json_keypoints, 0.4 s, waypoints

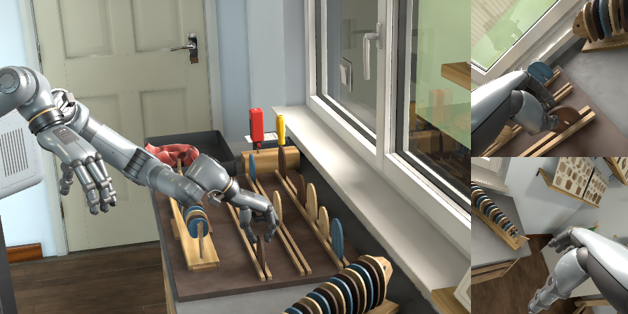R 605 -134 1208, 0 0 -100, 100 0 0, 96, tips 17 -13 122, 29 106 123, 6 107 125, -18 107 121. L 620 379 909, 6 9 -99, -70 -70 -11, 15, tips 17 -31 123, 25 -61 124, 6 -63 124, -13 -40 66. Base. Camera 1607 -946 1727, -58 73 -34, 79 61 -5
{"right": {"points": [605.1, -134.4, 1328.4, 547.0, -134.4, 1208.4, 663.0, -134.4, 1208.3], "thumb": [16.8, -12.7, 121.9], "index": [29.1, 106.0, 123.5], "middle": [5.6, 107.0, 124.6], "ring": [-18.0, 106.8, 121.1]}, "left": {"points": [611.9, 368.2, 1028.6, 607.1, 366.1, 907.4, 632.0, 391.0, 911.2], "thumb": [16.5, -30.5, 123.4], "index": [24.8, -61.5, 124.2], "middle": [5.6, -63.3, 124.2], "ring": [-13.1, -40.4, 66.5]}, "base": [0.0, 0.0, 0.000]}

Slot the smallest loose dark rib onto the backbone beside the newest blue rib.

{"right": {"points": [604.9, -134.5, 1328.6, 546.8, -134.5, 1208.7, 662.8, -134.4, 1208.6]}, "left": {"points": [611.3, 367.7, 1024.5, 610.9, 369.9, 904.0, 627.1, 386.1, 906.4], "thumb": [16.6, -36.9, 123.4], "index": [24.5, -53.6, 124.7], "middle": [5.6, -56.7, 124.3]}}
